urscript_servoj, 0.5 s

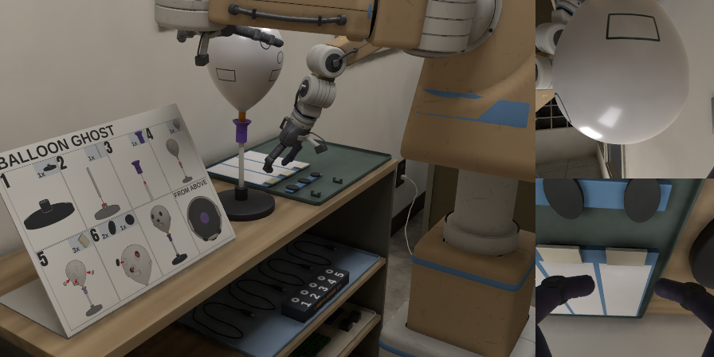R joints 78 11 -110 65 -47 -25 51, 548 -152 50, 47 1 -88, -1 100 0, 49, tips 0 -33 131, 0 32 131. L joints 97 37 -91 90 -29 20 -5, 523 49 383, 27 -85 -45, 95 31 0, 126, tips 0 101 126, 0 -102 129. Torso joints 536. Base. Camera -241 1013 560, 53 -77 -36, -82 -57 0
servoj([1.3544, 0.1873, -1.9194, 1.1309, -0.8185, -0.4369, 0.8849]) # right
rq_move(156) # right
set_thumb([0.000, -0.033, 0.131]) # right
set_index([0.000, 0.032, 0.131]) # right
servoj([1.6863, 0.6534, -1.5955, 1.5672, -0.5098, 0.3447, -0.0890]) # left
rq_move(0) # left
set_thumb([0.000, 0.101, 0.126]) # left
set_index([0.000, -0.102, 0.129]) # left
set_torso([0.536])
set_base([0.000, 0.000, 0.0000])

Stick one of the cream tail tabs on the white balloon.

servoj([1.2724, 0.1027, -1.9508, 0.9010, -0.7149, -0.3612, 0.7789]) # right
rq_move(155) # right
set_index([0.000, 0.033, 0.131]) # right
servoj([1.6879, 0.4398, -1.6204, 1.3934, -0.5451, 0.3058, -0.0774]) # left
set_index([0.000, -0.102, 0.128]) # left
set_base([0.000, 0.000, 0.0001])
